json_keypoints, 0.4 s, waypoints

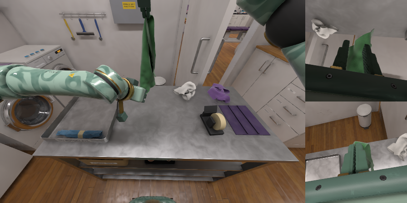R 607 22 447, 77 0 -64, 0 -100 1, 2. L 496 53 184, 64 -28 -71, 39 92 -1, 27. Base. Head 0 45. Camera 163 1 477, 71 0 -71, 0 -100 0
{"right": {"points": [515.2, 22.2, 524.0, 607.2, 33.2, 446.9, 607.3, 11.1, 447.1]}, "left": {"points": [419.0, 87.2, 269.2, 505.3, 74.4, 183.5, 487.0, 31.5, 184.1]}, "base": [0.0, 0.0, 0.000], "head": [0.000, 0.786]}

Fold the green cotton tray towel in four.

{"right": {"points": [515.0, 21.9, 524.3, 607.0, 31.9, 447.3, 607.1, 11.9, 447.4]}, "left": {"points": [420.8, 45.4, 303.5, 507.8, 45.5, 217.6, 495.7, 0.4, 218.0]}, "head": [-0.001, 0.786]}
